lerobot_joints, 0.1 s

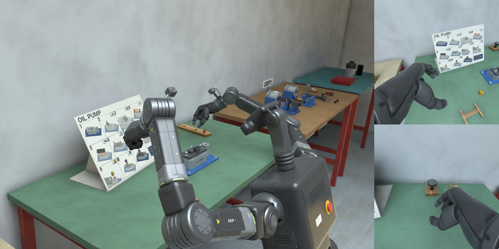R joints 127 56 -82 77 85 -67 56, 706 -325 106, 20 47 -86, 93 -38 1, 16, tips 15 25 124, 15 68 125, 7 44 75, -10 41 66, -22 39 60. L joints 3 109 69 97 115 -89 52, 457 331 260, 8 -49 -87, -99 -17 1, 70, tips 15 -4 125, 24 -89 126, 6 -89 126, -10 -40 66, -22 -39 60. Torso joints 80. Base. Camera -257 1145 714, 54 -78 -33, -81 -58 5
{"right_j1.pos": 126.6, "right_j2.pos": 55.6, "right_j3.pos": -81.9, "right_j4.pos": 77.5, "right_j5.pos": 85.3, "right_j6.pos": -67.0, "right_j7.pos": 56.0, "right_grip.pos": 16, "right_thumb_x.pos": 14.7, "right_thumb_y.pos": 25.1, "right_thumb_z.pos": 124.0, "right_index_x.pos": 15.3, "right_index_y.pos": 68.2, "right_index_z.pos": 125.2, "right_middle_x.pos": 6.7, "right_middle_y.pos": 43.6, "right_middle_z.pos": 74.7, "right_ring_x.pos": -10.2, "right_ring_y.pos": 40.7, "right_ring_z.pos": 65.5, "right_little_x.pos": -21.8, "right_little_y.pos": 38.7, "right_little_z.pos": 59.8, "left_j1.pos": 2.8, "left_j2.pos": 108.8, "left_j3.pos": 69.1, "left_j4.pos": 96.6, "left_j5.pos": 115.3, "left_j6.pos": -88.5, "left_j7.pos": 51.7, "left_grip.pos": 73, "left_thumb_x.pos": 14.7, "left_thumb_y.pos": -4.3, "left_thumb_z.pos": 124.7, "left_index_x.pos": 23.9, "left_index_y.pos": -89.3, "left_index_z.pos": 125.5, "left_middle_x.pos": 6.3, "left_middle_y.pos": -89.4, "left_middle_z.pos": 125.6, "left_ring_x.pos": -10.2, "left_ring_y.pos": -40.4, "left_ring_z.pos": 66.3, "left_little_x.pos": -21.6, "left_little_y.pos": -38.6, "left_little_z.pos": 59.6, "t1.pos": 79.6, "forward.pos": 0.0, "left.pos": 0.0, "turn_left.pos": 0.0}

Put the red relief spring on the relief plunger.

{"right_j1.pos": 125.8, "right_j2.pos": 57.1, "right_j3.pos": -83.5, "right_j4.pos": 74.5, "right_j5.pos": 80.2, "right_j6.pos": -66.1, "right_j7.pos": 60.5, "right_grip.pos": 16, "right_thumb_x.pos": 14.8, "right_thumb_y.pos": 25.6, "right_thumb_z.pos": 124.0, "right_index_x.pos": 14.4, "right_index_y.pos": 67.7, "right_index_z.pos": 125.1, "right_middle_x.pos": 6.6, "right_middle_y.pos": 43.5, "right_middle_z.pos": 74.7, "right_ring_x.pos": -10.3, "right_ring_y.pos": 40.8, "right_ring_z.pos": 65.6, "right_little_x.pos": -21.5, "right_little_y.pos": 38.7, "right_little_z.pos": 59.8, "left_j1.pos": 2.8, "left_j2.pos": 108.8, "left_j3.pos": 69.1, "left_j4.pos": 96.6, "left_j5.pos": 115.3, "left_j6.pos": -88.5, "left_j7.pos": 51.7, "left_grip.pos": 73, "left_thumb_x.pos": 14.9, "left_thumb_y.pos": -3.6, "left_thumb_z.pos": 124.6, "left_index_x.pos": 23.9, "left_index_y.pos": -89.1, "left_index_z.pos": 125.5, "left_middle_x.pos": 6.2, "left_middle_y.pos": -89.3, "left_middle_z.pos": 125.6, "left_ring_x.pos": -10.3, "left_ring_y.pos": -40.6, "left_ring_z.pos": 66.0, "left_little_x.pos": -21.1, "left_little_y.pos": -39.1, "left_little_z.pos": 59.3, "t1.pos": 79.5, "forward.pos": 0.0, "left.pos": 0.1, "turn_left.pos": 0.0}
